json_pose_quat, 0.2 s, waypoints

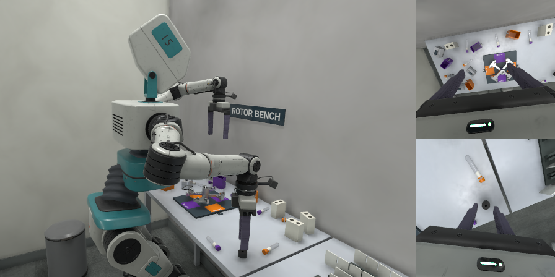R 212 -470 754, 0 0 -100, -55 -84 0, 47. L 439 40 1008, 0 0 -100, 0 -100 0, 128. Base. Camera -306 -1068 1232, 52 84 -18, 85 -52 3
{"right": {"position": [0.212, -0.470, 0.754], "rotation": [0.000, -0.958, 0.286, -0.002], "gripper": 0.047}, "left": {"position": [0.439, 0.040, 1.008], "rotation": [0.000, -1.000, 0.000, 0.000], "gripper": 0.128}, "base": [0.000, 0.000, 0.000]}

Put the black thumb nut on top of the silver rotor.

{"right": {"position": [0.212, -0.470, 0.753], "gripper": 0.044}}
